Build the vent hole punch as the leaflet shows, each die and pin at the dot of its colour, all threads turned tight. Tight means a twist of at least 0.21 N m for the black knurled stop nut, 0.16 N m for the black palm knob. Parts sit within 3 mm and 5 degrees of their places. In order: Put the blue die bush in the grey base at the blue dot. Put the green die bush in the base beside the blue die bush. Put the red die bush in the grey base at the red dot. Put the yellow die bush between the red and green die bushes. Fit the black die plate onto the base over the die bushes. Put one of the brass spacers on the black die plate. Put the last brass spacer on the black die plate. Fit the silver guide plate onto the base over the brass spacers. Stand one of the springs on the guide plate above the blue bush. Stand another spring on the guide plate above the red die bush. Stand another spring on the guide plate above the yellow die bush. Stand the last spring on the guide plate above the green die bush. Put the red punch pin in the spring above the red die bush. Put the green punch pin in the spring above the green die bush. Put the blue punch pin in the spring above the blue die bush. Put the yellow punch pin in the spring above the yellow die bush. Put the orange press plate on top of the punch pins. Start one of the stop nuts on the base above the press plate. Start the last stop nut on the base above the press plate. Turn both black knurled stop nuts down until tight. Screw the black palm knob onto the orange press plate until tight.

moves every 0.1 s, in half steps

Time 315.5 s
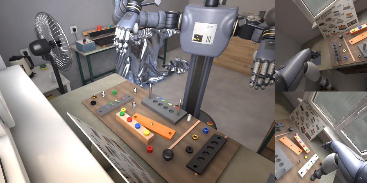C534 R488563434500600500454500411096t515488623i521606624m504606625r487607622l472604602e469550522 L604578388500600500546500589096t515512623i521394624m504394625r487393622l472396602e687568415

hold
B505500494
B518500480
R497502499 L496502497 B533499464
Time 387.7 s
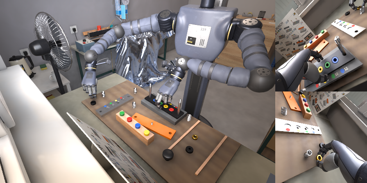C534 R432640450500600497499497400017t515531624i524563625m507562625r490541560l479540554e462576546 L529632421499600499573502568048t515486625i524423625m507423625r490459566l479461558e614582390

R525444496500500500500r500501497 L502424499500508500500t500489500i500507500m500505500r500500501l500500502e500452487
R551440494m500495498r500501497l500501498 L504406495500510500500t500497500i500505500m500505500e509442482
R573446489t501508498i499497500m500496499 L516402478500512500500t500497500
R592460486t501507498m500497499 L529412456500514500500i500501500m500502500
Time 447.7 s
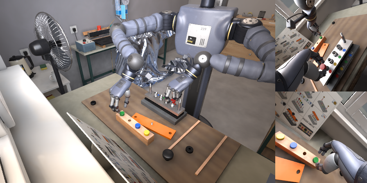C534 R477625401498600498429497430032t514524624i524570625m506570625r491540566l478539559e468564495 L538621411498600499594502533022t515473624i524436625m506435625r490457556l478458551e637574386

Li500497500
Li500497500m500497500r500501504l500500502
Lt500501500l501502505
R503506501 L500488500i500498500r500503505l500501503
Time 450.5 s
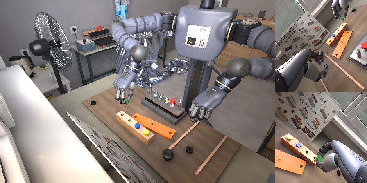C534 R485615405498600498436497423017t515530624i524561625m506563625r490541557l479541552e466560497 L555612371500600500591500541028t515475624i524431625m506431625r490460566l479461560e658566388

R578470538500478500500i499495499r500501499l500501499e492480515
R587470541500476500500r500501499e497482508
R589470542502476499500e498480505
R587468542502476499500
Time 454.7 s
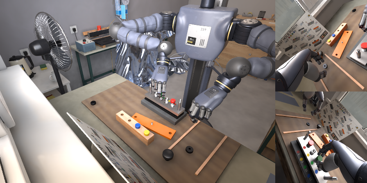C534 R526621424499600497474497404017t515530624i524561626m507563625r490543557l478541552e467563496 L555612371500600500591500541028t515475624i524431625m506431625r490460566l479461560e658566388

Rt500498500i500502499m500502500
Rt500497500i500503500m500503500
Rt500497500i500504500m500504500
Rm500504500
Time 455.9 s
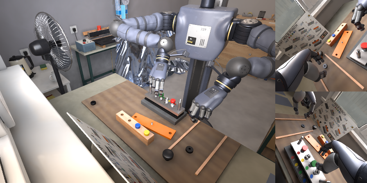C534 R523615419499600497465497406031t514524624i524570625m506570625r490540564l478540558e468559494 L555612371500600499591500541028t515475624i524431625m506431625r490460566l479461560e658566388

R444520423500526500500r500500502l501500501e517506468
R441522418500526500500
R441522416498528501500
R441522418498528501500l500499501
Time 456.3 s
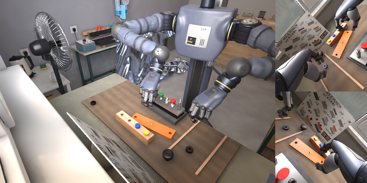C534 R511619401499600498447498415031t514524624i524570625m506570625r490540566l479540559e473562486 L555612371500600499591500541028t515475624i524431625m506431625r490460566l479461560e658566388

R441522418498528501500e533514456
R445522420498526501500e539510450
R454518434498522501500
R468512456498514501500
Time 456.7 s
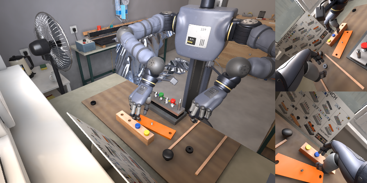C534 R499624385498600498432498426031t514524624i524570625m506570625r490540566l479539560e480564477 L555612371500600499591500541028t515475624i524431625m506431625r490460566l479461560e658566388

R482506473498508501500
R490502485498506501500
R496502493
hold
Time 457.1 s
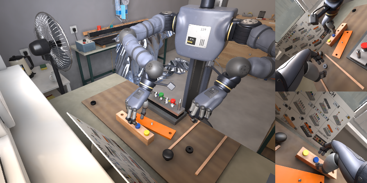C534 R497625381498600498429497430031t514524624i524570625m506570625r490540566l479539560e483565474 L555612371500600499591500541028t515475624i524431625m506431625r490460566l479461560e658566388

hold
hold
hold
hold
R501512502502500499500
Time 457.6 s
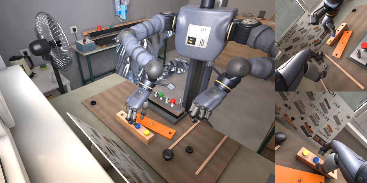C534 R497625381498600498429497430031t514524624i524570625m506570625r490540566l479539560e483566474 L555612371500600500591500541028t515475624i524431625m506431625r490460566l479461560e658566388

R501526502
R501532502
R500528500t501504500i500497500m500496500
R500520500m500495500
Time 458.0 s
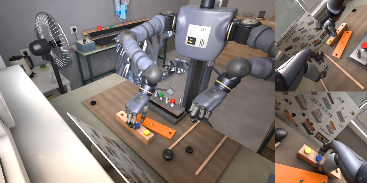C534 R497632381498600499429498430028t515525624i524568625m506568625r490540566l479539560e484569474 L555612371500600500591500541028t515475624i524431625m506431625r490460566l479461560e658566388

Rt501504500i500497500m500495500
Rt500504500i500497500m500495500
Ri500497500
Rt500503501i500497501m500499500
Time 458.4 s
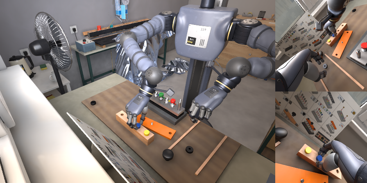C534 R497632381498600498429498430020t515529624i524565625m506564626r490540566l479539560e484569474 L555612371500600500591500541028t515475624i524431625m506431625r490460566l479461560e658566388

Rt500503499i500501500m500498499
R501498502t501508498i500498499m500495498r500500497l500500498
R500482500l501500497
R500462500t500507498i500497499m500494498r500500497e496474500
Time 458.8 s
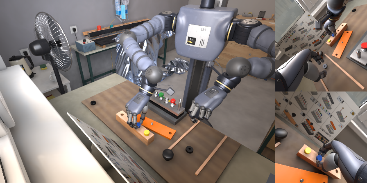C534 R497630381498600498429498430018t516531624i524564625m506564626r490540564l479539557e484569474 L555612371500600500591500541028t515475624i524431625m506431625r490460566l479461560e658566388

R501442502t500508498i499497500m500493498r500500497l501501497
R505434509501498502500t500509497i499496499r500500497
R518438534500492500500t500511497m499492497r500500497l501500498
R531448565500488500500i500496499r500500497l500500498
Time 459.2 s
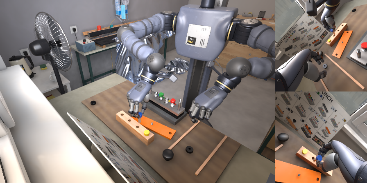C534 R499617386498600498432497427017t516531624i523563625m506563626r490540560l479540555e481562476 L555612371500600500591500541028t515475624i524431625m506431625r490460566l479461560e658566388

R539458588500488500500t500512497l500500498e458472549
R543464595500488500500i499495499m500492497r500501497l500500498e461472550 L496498502t500502500i500498500m500498500
R545468596502488499500l500501498e465480550 L482504500500496500500
R547468595502486499500t500510497i499496499m500493497e470484547 L462510500500492500500
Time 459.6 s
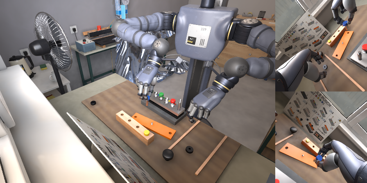C534 R508609406498600497438497421017t516531624i523563625m506563625r491540557l479540552e472557487 L553612371500600500590500543031t515476624i524430625m506430625r490460566l479461560e656566388

R546468593502486499500t499509497i500497499m500494498r499501499e476482542 L437518501500486500500
R544470594502488499500t499508498l500501499e478478541 L417522500498482501500
R543470592502488499500i500498499m500495498r499501499e483482536 L405524500498482501500
R540476585502488499500t500508498r500502499e487484532 L401524500498480501500
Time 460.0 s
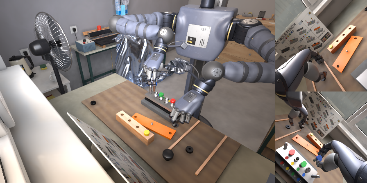C534 R517603425498600497446497416017t515531624i524563625m506563626r490541556l478541551e467553496 L535617371500600500584500554032t515476624i524429625m506430626r490460566l479461560e640569385

R527496556502490499500 L401524500498480501500
R514518527502494499500 L402526502497480504500
R505522509 L405526500497480504500
R502514504 L411524499498482501500
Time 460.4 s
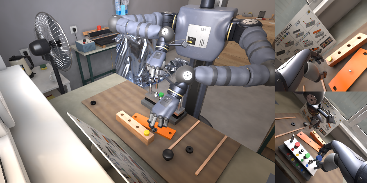C534 R520605431498600498449497414017t515531624i524563625m506563626r490543556l478541551e466554499 L514623371499600499576502565032t515477624i524429625m506430626r490460566l479461560e618573387

R501504502t500509498m500494498 L435516500498486501500e427502520
L458510502498490501500
R503500501 L479504499
L491504500
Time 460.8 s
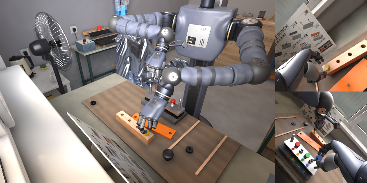C534 R520606431499600498449497414017t515531624i524564625m506563626r490543556l478541551e466554499 L506625371499600498572502570032t515477624i524429625m506429626r490460566l479461560e606574390

L496502497
Rt500507498
Ri499498500
Rm500495498
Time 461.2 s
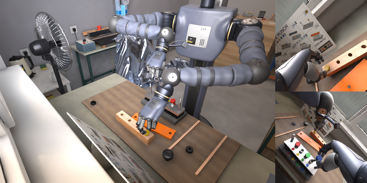C534 R520606431499600498449497414017t515531624i524564625m506563626r490543556l478541551e466554499 L506625371499600498572502570032t515477624i524429625m506429626r490460566l479461560e605574391

hold
Rt500507498
Rt500506498r500500501
Ri500499499l500500501
L501502502
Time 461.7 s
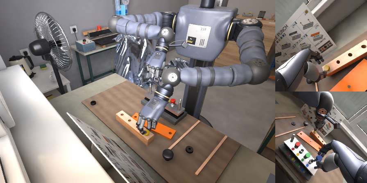C534 R520606431499600498449497414018t515530624i523564625m506563626r490543557l478541551e466554499 L506625371499600498572502570032t515477624i524429625m506429626r490460566l479461560e605574391

R500502500t500508498i500498500 L499514503500498500500
R499508498t500511497i500497499m500493497 L500526504501498502500
R499518498t500512497i499496499r500500499l501500499 L500530504
R500524500500498500500t500511497 L501528502t500496500i500504500m500505500
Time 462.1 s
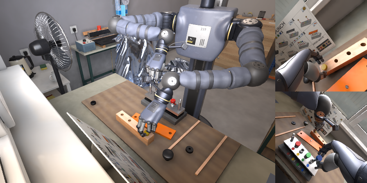C534 R520608431499600498449497414017t515531624i523563625m506563626r490543557l478541551e466555499 L506630372498600498571503570032t515476624i524429625m506430626r490460566l479461560e605576391

R501528502l500500499 L500520500i500505500
R500530500 Lt500496500i500505500m500505500
R500530500 L498500501t500496500i500505500m500505500
R500528500
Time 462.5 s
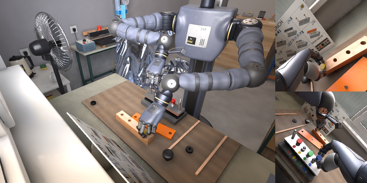C534 R520615431499600498450497414017t515531624i523563625m506563626r490543556l478541551e466559499 L505632372498600498571503570020t515471624i524436625m506436626r490460566l479461560e605578392

R501524502 Lt500497500
R501520502 Lt500497499m500502498
R500516500 Lt500493498i499503499m500504498r500500497l500500497
R500512500
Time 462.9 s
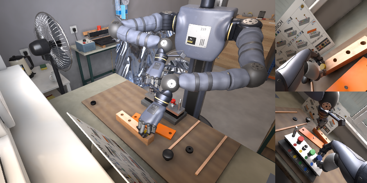C534 R520619431499600498450497413017t515531624i523563625m506563626r490543556l478541551e466562499 L505632372498600498571503570018t515470624i524437625m506437625r490460565l479461558e605578392

R500510500 Lt500493498i499504498r500500497l501500497
R500508500e503498496 Lm500504498r500500497l501500497
Lt500492498i499504499m500506498r500500497
R500500500 Lt501491498i499505499l500500498
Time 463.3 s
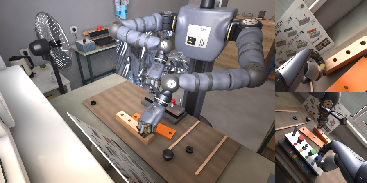C534 R520620431498600498450497414017t515531624i523563625m506563626r490543556l478541551e466562498 L505632372498600498571503570017t515470624i523438625m506437625r490460561l479461555e605578392

Lt501489497m500506498r500500497l500500498
Lt501490497l500500498
Rt500507498i500498500m500495498 Lt500491498i500504499m500505498r500499497l500499498
Rt500503499i500499500m500498499 Lt500492498l500499498
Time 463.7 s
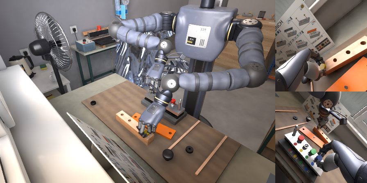C534 R520620431499600498450497413017t515531624i523564625m506563626r490543556l478541551e466562498 L505632372498600498571503570017t515470624i524438625m506437625r490460558l479460553e605578392

Rt500499500i500501500m500501500 Li500503499
Rt500498500i500502500m500502500 Lt500493498r500499499l500499499
Rt500497500i500504500m500503500 Lm500504499
Rt500497500m500503500 Lr499498499l500499499
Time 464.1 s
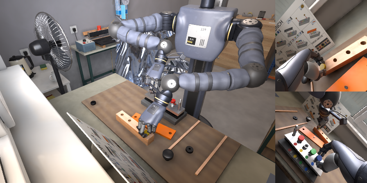C534 R520620431499600498450497414023t515528624i523567625m506566626r490543556l478541551e466562498 L505632372498600498571503570017t515470624i524438625m506437625r490459557l478459551e605578392

Ri500502500m500503500
Rt500498500m500503500r500498503l500499501 Lt500494499
R500496500r500498506l501498505 L500496500i499502500r500499500
R501478502i500501500r500499505l501499504 L500480500
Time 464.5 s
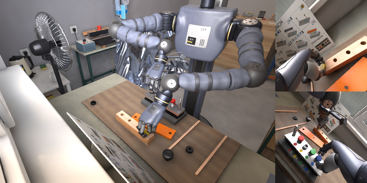C534 R520620431499600498450497414027t515526624i523568625m507569626r490541560l478540554e466562498 L505632372498600498571503570018t515470624i524438625m506437625r490458556l478458551e605578392

R498456501500496500500t500495500i500504500m500504499r500500503l501499503 L501460502
R480440501500488500500t500495500i500505500r500500502l501498503 L501442502t500494498l500500501e503468492
R461438502500482500500r500500502l501498503 L505434509500502500500t500495498m500503498r500500501e506464490
R443460503500478500500m500502500 L518438531500508500500e522470486
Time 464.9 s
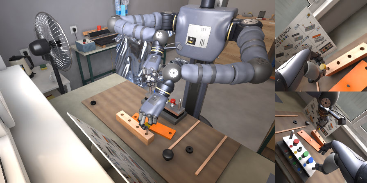C534 R514608431499600498458497409036t515521624i524573625m507573625r490541563l479538557e463556505 L506619373498600498572503569018t515470624i523438625m506437625r490457557l478458551e606572390

R429492503500474500500r500500502 L535452559500514500500t500494499l501500501e541480483
R414518504502472499500r500500502l500501501 L547460577499518498500t501491498i500504499m500505499l501500500e548488484
R401530504502474499500 L551464586499518498500t501488497i500505498m500506498r500500499e545484486
R392534504500476500500r500500502 L554466591500518500500t501489497l500500499
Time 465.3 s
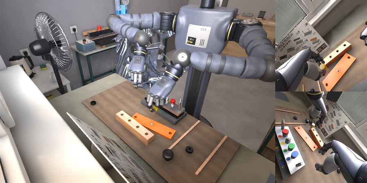C534 R495612431500600499477499403037t515521624i524573625m507573625r490541565l479539558e459556523 L516611389497600497580504560017t515470624i524438625m506437625r490457557l478458552e615568387

R390534505500476500500l500500501 L554468591502518499500m500507498
R392534504500474500500l500500501 L554466591502518499500t501490498i499504499m500506498r500499499
R391534503500474500500 L553466590502518499500
R391534503501474502500e499504519 L550470584502518499500t501491498e519484497
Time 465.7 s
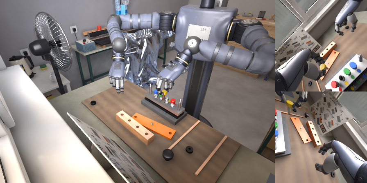C534 R472619432500600499495499400037t515521624i524573625m507573625r490541566l479539559e459559534 L527604408497600498587504549017t516470624i524438625m506438625r490457556l478458551e622566385

R392534504501474502500e501506506 L543478574501516497500t500492498i499503499m500505498e510482497
R392534504501474502500e501516497 L529500551501512497500t500493498
R394534503500476500500e501524484 L515520524t500494499i499502500m500504499r500500501
R394532501500476500500 L505522509502504499500t500495499r500501501l501500501
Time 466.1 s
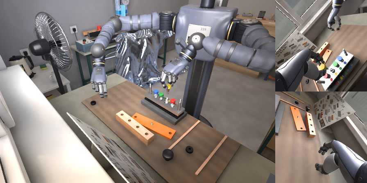C534 R449626433501600500513500401037t515521624i524573625m507573625r490541566l479539559e459562533 L532605418498600498590503543018t515470624i524438625m507437626r490457556l478458551e624565385

R402530502499476503500 L502512504i500502500r500501502l501501502
R425524503499480503500 L500504500t500496499m499503499
R452514503501488502500 Lt500497499i500501500r500501502l500501502
R473506500501494502500 Lt500498499m500502499r500501503l500501502
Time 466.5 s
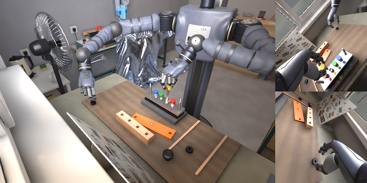C534 R435631433500600500524500403037t515521624i524573625m507573625r490541566l479539559e460568526 L532606418498600499591503542018t515471624i524438626m506437626r490458559l479460553e624566385

R487504500 Lr500501503l500501503
Li500500499r500501503
L501498502l501500502
Lt500495499i500501499
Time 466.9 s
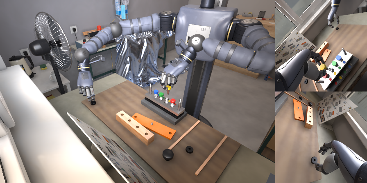C534 R434631433500600500525500403037t515521624i524573625m507573625r490541566l479539559e460568525 L533606418498600499591502542019t515471624i524437625m506437626r490459562l479460556e624566385

Lt500492498i499503499m500504498r500500499l500499500
Lt501490498i499504499m500505498r500500497l500499498
R500500500500498500500 Lm500506498
Lr500500497l500499498
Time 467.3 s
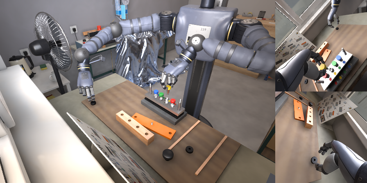C534 R434631433500600500526500403037t515521624i524573625m507573625r490541566l479539559e460568525 L533606418498600499591503542017t516470624i524438625m507438626r490459560l479459554e624566385

Lr500499497l500499498
L500500500t500492498m499505498l500499498
L499504498t500493498
L497510499t500494498i500503499m500504498r499499499
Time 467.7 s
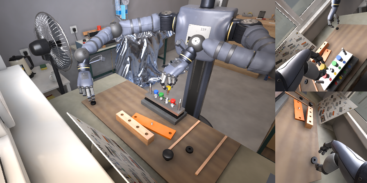C534 R434631433500600500526500403037t515521624i524573625m507573625r490541566l479539559e460568525 L532606418498600499591503542017t516470624i524438625m506438626r490458557l478458552e624567385

L497518499i500502500r499499500
L498524501
R500498500 L500528500t500492499
L501530502t500492498i499503499
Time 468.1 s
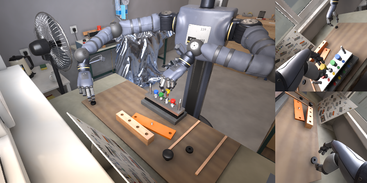C534 R434631433500600500526500403037t515521624i524573625m507573625r490541566l479539559e460568525 L532612418498600499591502542017t516470624i524438625m507437625r490458557l478458552e624569385

L502530499
L500530500t500494498
L500524500i500502500m499504499
L501520502l501501500
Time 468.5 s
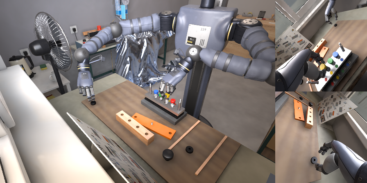C534 R434631433500600500526500403037t515521624i524573625m507573625r490541566l479539559e460568524 L532617418498600499591502542017t516470624i524438626m506437626r490458557l478458552e625573386

L500514500
L502512499i499503499
L500510500t500495499r500500501
L500510500i499502499l500500501
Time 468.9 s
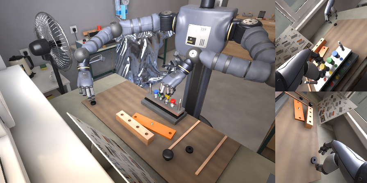C534 R434631433500600500526500403037t515521624i524573625m507573625r490541566l479539559e460568524 L532619418498600498591503542017t516470624i524438625m506438626r490458558l479459552e625575386

L500510500500500500500
L502508499t500494499
Lt500493498i500503499
Lt500492498r500500499l500500499
